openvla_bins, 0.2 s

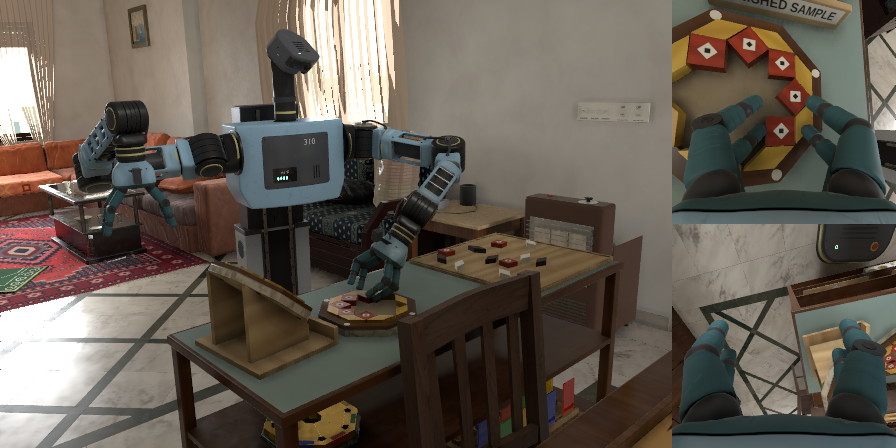R -413 0 1250, 4 97 24, 89 -14 44, 112, tips 19 -66 131, 19 66 131, -19 66 131, -19 -66 131. L 68 148 1371, -57 82 -4, -63 -41 66, 44, tips 19 30 131, 19 -30 131, -19 -29 130, -19 28 130. Base. Camera 1342, -4 -97 -24

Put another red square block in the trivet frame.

128 128 128 128 128 128 255 128 128 128 128 128 128 128 128 128 128 128 128 128 128 128 128 128 128 101 128 128 128 128 128 128 128 127 128 128 128 128 128 128 128
